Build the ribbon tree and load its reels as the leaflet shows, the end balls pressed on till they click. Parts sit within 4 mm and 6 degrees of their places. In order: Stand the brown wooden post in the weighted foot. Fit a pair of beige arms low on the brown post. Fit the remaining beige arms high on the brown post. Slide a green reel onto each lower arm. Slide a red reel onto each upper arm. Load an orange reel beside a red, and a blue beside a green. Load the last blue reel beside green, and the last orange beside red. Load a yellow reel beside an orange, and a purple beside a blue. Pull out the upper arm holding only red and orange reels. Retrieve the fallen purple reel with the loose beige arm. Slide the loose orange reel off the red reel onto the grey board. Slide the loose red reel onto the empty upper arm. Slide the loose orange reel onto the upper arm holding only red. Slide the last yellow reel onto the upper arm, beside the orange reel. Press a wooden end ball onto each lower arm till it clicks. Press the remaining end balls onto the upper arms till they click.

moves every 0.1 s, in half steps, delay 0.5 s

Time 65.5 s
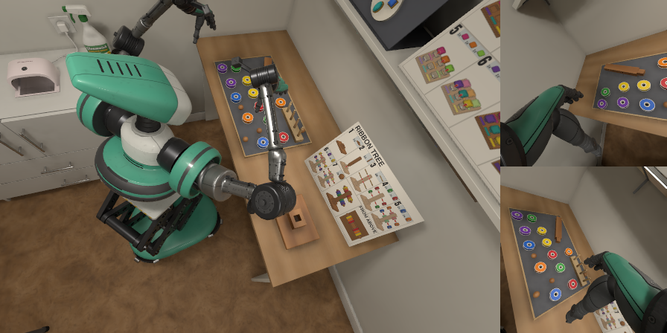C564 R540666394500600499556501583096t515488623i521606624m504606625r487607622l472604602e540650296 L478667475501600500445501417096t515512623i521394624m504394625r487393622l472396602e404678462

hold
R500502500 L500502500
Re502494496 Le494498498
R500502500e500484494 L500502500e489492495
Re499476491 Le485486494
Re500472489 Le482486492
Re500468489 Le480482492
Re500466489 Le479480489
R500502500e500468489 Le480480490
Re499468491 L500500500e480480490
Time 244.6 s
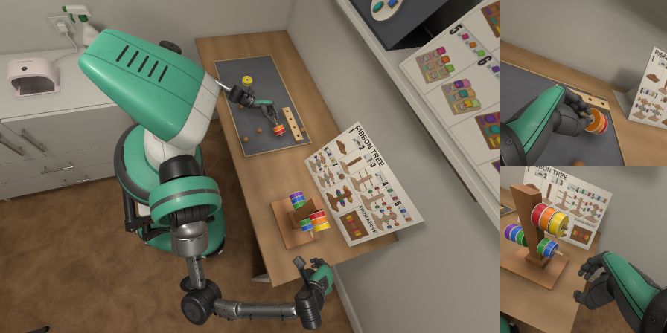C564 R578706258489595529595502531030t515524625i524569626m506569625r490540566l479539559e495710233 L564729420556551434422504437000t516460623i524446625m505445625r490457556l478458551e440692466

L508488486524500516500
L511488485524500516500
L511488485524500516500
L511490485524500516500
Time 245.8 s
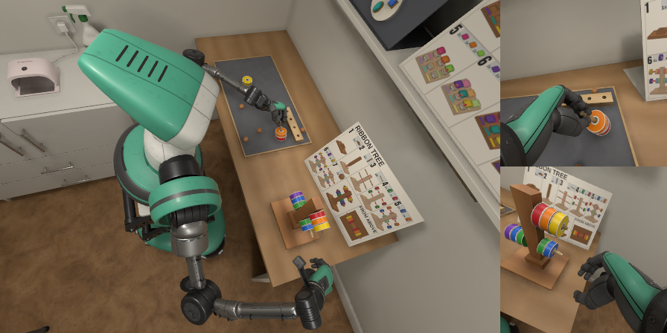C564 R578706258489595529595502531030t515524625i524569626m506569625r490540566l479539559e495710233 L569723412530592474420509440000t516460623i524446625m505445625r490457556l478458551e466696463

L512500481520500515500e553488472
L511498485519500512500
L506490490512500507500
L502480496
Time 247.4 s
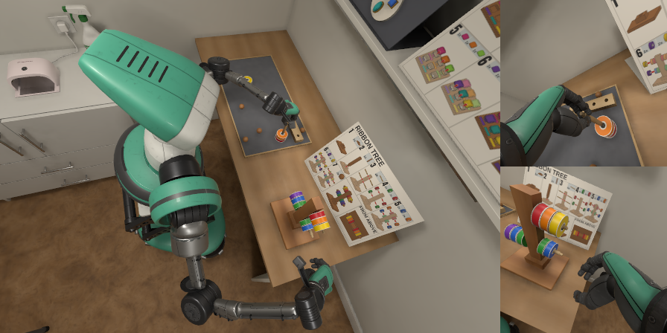C564 R578706258489595529595502531030t515524625i524569626m506569625r490540566l479539559e495710233 L573711406508600505418509443000t516460623i524446625m505445625r490457556l478458551e494691450

hold
R483504495497500501500 L500500506500502500500
R463508489497498503500 L499498513500504500500
R440514482494496504500 L496498520500508500500
R422518474493492506500e435506499 L496498526501510503500e476490522
R410522471491492507500e410486488 L497496533499514502500
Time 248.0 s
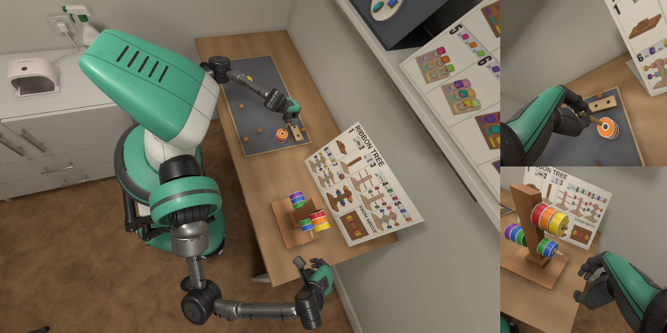C564 R578706258489595529595502531030t515524625i524569626m506569625r490540566l479539559e495710233 L573707406508600505418509443000t516460623i524446625m505445625r490457556l478458551e496689450

R405524469490492509500e400474486 L496494540499516502500
R403524468490490509500e400474495 L495498543499516502500
R405524469490490509500e403474505 L497496544499518502500
R406530470490492509500e405474515 L499496545499518502500
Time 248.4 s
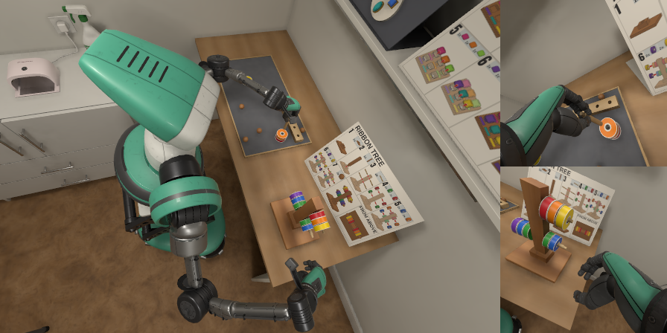C564 R571707255487596527594504532030t515524625i524569626m506569625r490540566l479539559e490713234 L573707408508600505416509446000t516460623i524446625m505445625r490457556l478458551e493689452

R409538473489492511500e405470521 L499496545499516502500
R414550477489490511500e415480532 L498496542499516502500
R423564481490490509500e428496544 L496496540500516500500
R434578488490492509500e439502548 L497498533500514500500
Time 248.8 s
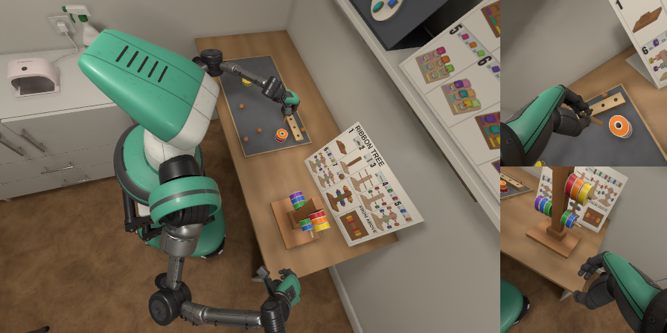C564 R551713248481596519592511538030t515524625i524569626m506569625r490540566l479539559e469710233 L572707416507600504411508456000t516460623i524446625m505445625r490457556l478458551e486687458

R444584494490492509500e450506548 L499498528499510502500
R451590497490492509500e461518551 L500498520499506502500
R455594499490492509500 L499500513500504500500
R457594499491492507500
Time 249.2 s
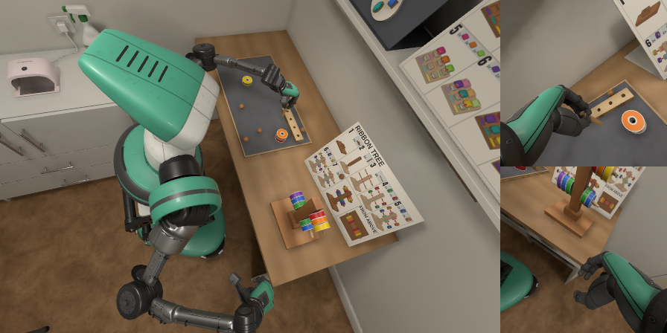C564 R531721242474596510589520542030t515524625i524569626m506569625r490540566l479539559e449705238 L572706426505600503406506468000t516460623i524446625m505445625r490457556l478458551e478685462

R455592499491492507500
R454592500491492507500
R454592500491492507500
R455594499491492507500e477490523
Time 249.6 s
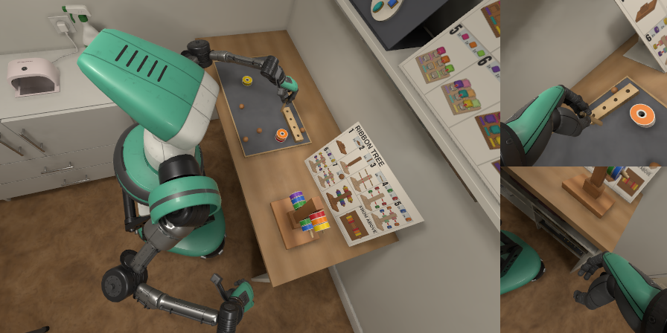C564 R518739239468595501584528546030t515524625i524569626m506569625r490540566l479539559e437707249 L571705432505600502403505476000t516460623i524446625m505445625r490457556l478458551e474684464

R455594499491492507500e480488518
R457592499491492505500
R457592499491492505500
R454594500489492506500
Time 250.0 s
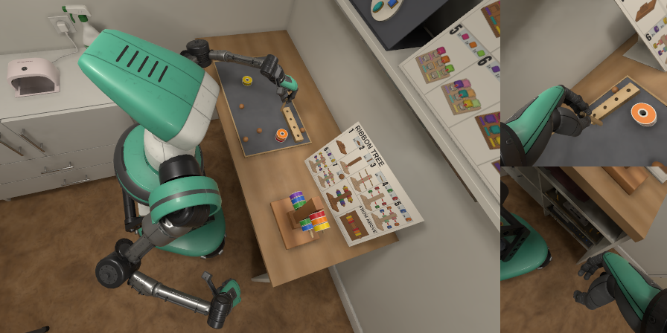C564 R508760239462592492580536549030t515524625i524569626m506569625r490540566l479539559e431707257 L571705433505600503403506476000t516460623i524446625m505445625r490457556l478458551e473684465

R454594500489492506500
R457592499491494507500
R457592499491494507500
R456594501491492505500e510514502
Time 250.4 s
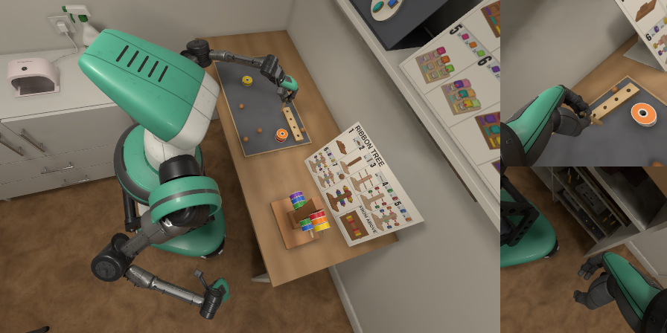C564 R498780238458589484574544551030t515524625i524569626m506569625r490540566l479539559e427706262 L571705433505600503403506476000t516460623i524446625m505445625r490457556l478458551e473684465

R456594501491492505500e515506480
R457594499489492506500e522498457
R457592499491492507500e531502452
R457586499491492505500e535516469
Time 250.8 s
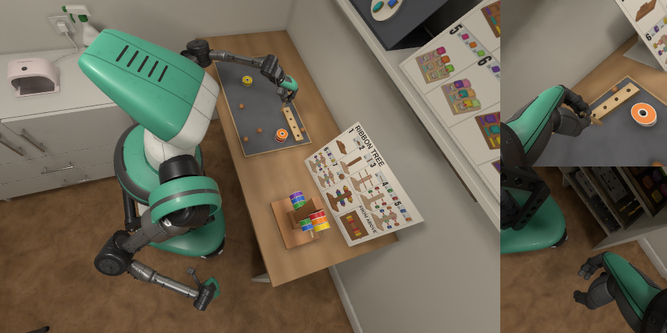C564 R487801238455586475569551551030t515524625i524569626m506569625r490540566l479539559e428709265 L571705433505600503403506476000t516460623i524446625m505445625r490457556l478458551e473684465

R461578499492494503500
R471560501495496502500
R482538501497496503500
R491518501
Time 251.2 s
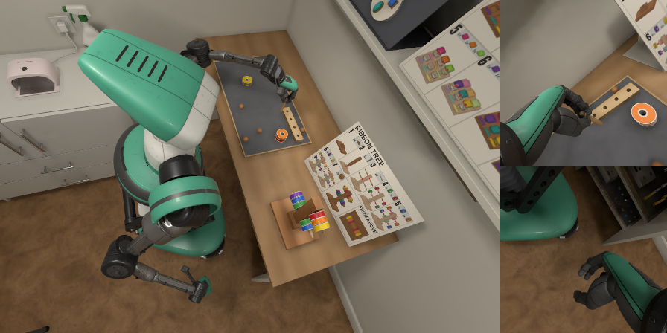C564 R478822237452581466563559551030t515524625i524569626m506569625r490540566l479539559e432711261 L571705433505600502403506476000t516460623i524446625m505445625r490457556l478458551e473684465

hold
hold
hold
B499500502
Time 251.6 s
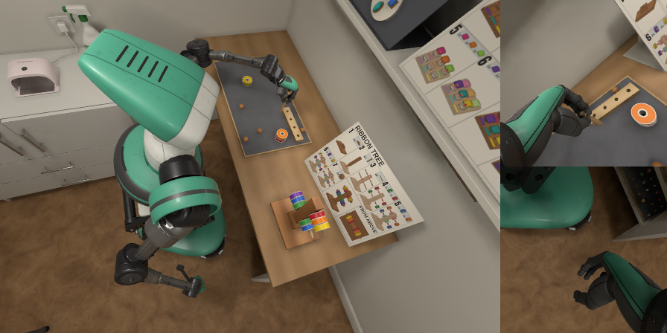C564 R469839237451577460558564550030t515524625i524569626m506569625r490540566l479539559e438716258 L571705433505600503403506476000t516460623i524446625m505445625r490457556l478458551e473684465

B497499511
B494497523
B491496535
R498500499 B488495546
B486494556
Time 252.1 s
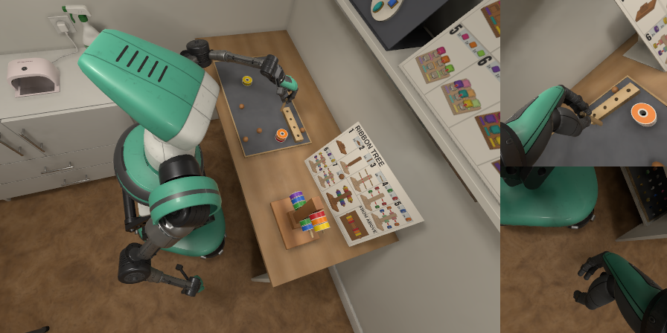C564 R468841237450576459557565551030t515524625i524569626m506569625r490540566l479539559e439718259 L571705433505600503403506476000t516460623i524446625m505445625r490457556l478458551e473684465

B484493564
B483492570
B481491574
B481491576
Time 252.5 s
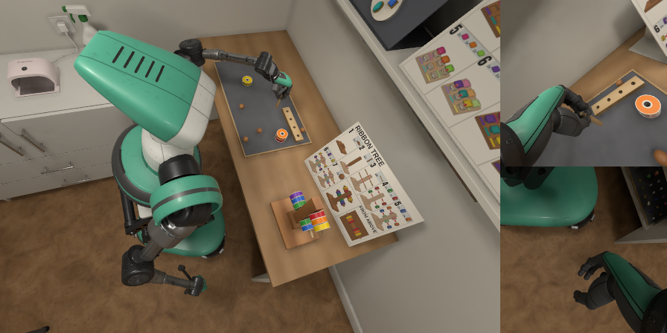C564 R473841236453576456554565554030t515524625i524569626m506569625r490540566l479539559e443718256 L563706439505600503405505470000t516460623i524446625m505445625r490457556l478458551e463684464

B481491577
B481491575
B482492571
B484493564
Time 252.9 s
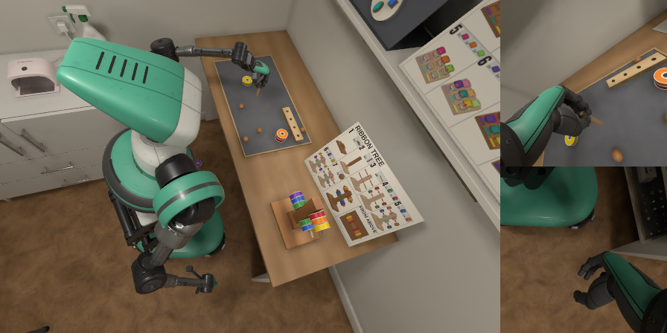C564 R486841237462576448543565563030t515524625i524569626m506569625r490540566l479539559e453718251 L537705453504600504412506453000t516460623i524446625m505445625r490457556l478458551e434684459

B486494556
B488495547
B491496537
B494497525
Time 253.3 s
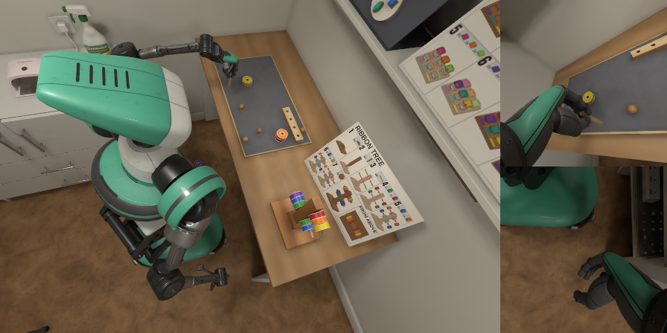C564 R502841242475576440527565571030t515524625i524569626m506569625r490540566l479539559e467718248 L503705463503600505425506434000t516460623i524446625m505445625r490457556l478458551e401684446

B497499512
hold
hold
hold
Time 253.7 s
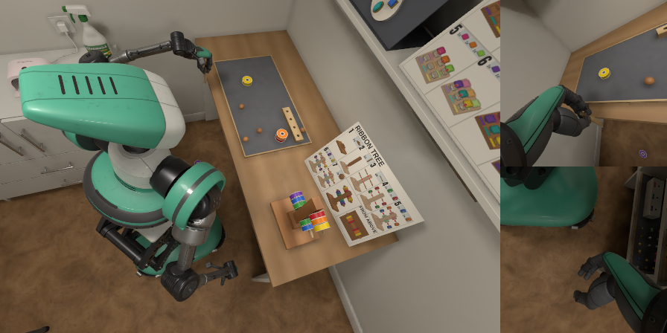C564 R514841247486576437514564575030t515524625i524569626m506569625r490540566l479539559e478718247 L476705465503600505438506422000t516460623i524446625m505445625r490457556l478458551e379684431

hold
L496518494
L491540490
L485564483500494500500
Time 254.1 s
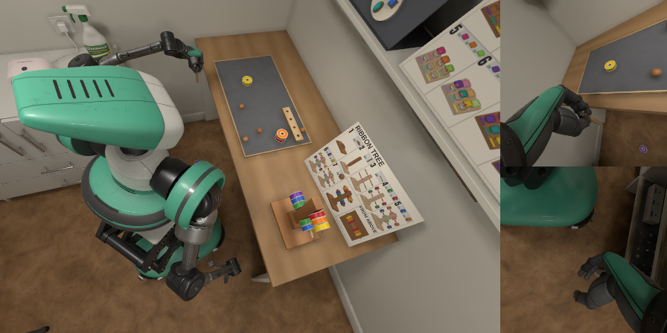C564 R517841249489576436511564576030t515524625i524569626m506569625r490540566l479539559e481718247 L469705465502600505441506419000t516460623i524446625m505445625r490457556l478458551e373684426

L485582474500488500500
L483590467500482500500
L483590463498474499500
L485590459498468499500
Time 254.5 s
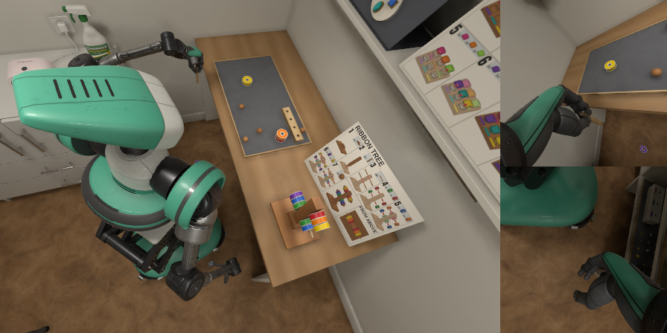C564 R517841249489576436511564576030t515524625i524569626m506569625r490540566l479539559e480718247 L468707465502600505441506419000t516460623i524446625m505445625r490457556l478458551e373685426

L485590457499466502500e506532490
L485588457499464502500
L484588456500464500500
L484590456500464500500
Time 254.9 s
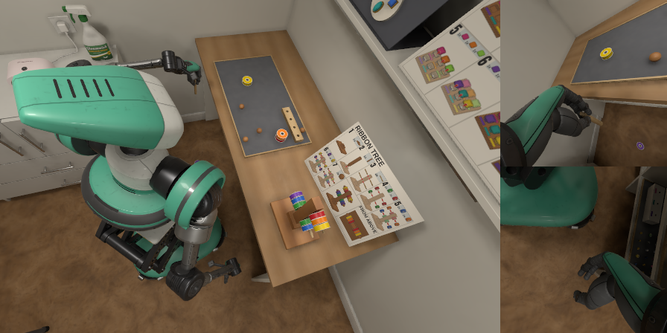C564 R517841249489576436511564576030t515524625i524569626m506569625r490540566l479539559e480718247 L465723460502600506448506415000t516460623i524446625m505445625r490457556l478458551e368690423

L485588459499464502500
L485588459499466502500
L485590459499466502500e521544481
L482590460500472500500e517540479
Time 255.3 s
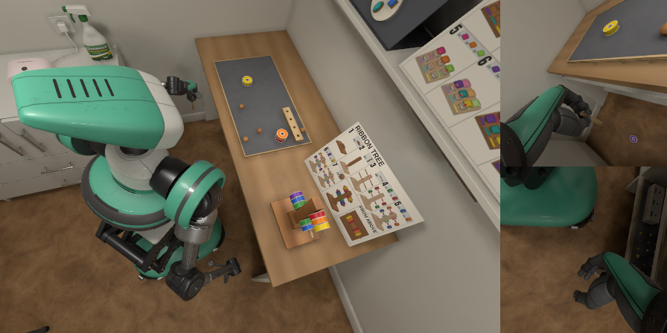C564 R517841249489576436511564576030t515524625i524569626m506569625r490540566l479539559e481718247 L462743451501600505471505404000t516460623i524446625m505445625r490457556l478458551e368697420

L480590464500480500500e510536476
L476592468500490500500e500528474
L474592474500500500500e492520477
L472590480503512499500
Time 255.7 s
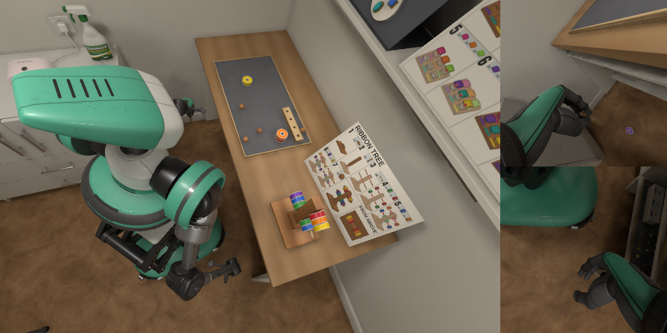C564 R517841249489576436511564576030t515524625i524569626m506569625r490540566l479539559e481718247 L458763442499600504498504400000t516460623i524446625m505445625r490457556l478458551e373708415

L471584486503520499500
L476564490502518501500
L483542493500512500500
L491520496501508498500
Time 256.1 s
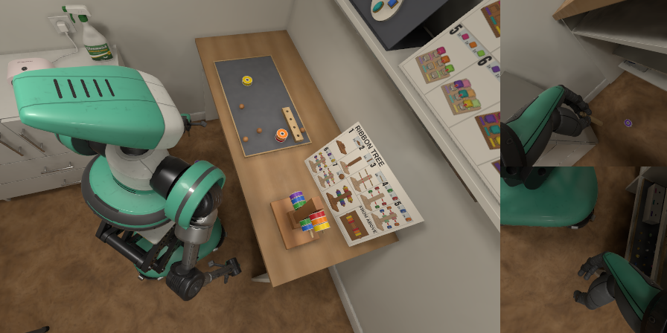C564 R517841249489576436511565576030t515524625i524569626m506569625r490540566l479539559e480718247 L454783434499600504513504401000t516460623i524446625m505445625r490457556l478458551e375716410

hold
L499500502500500500500
hold
L500500500
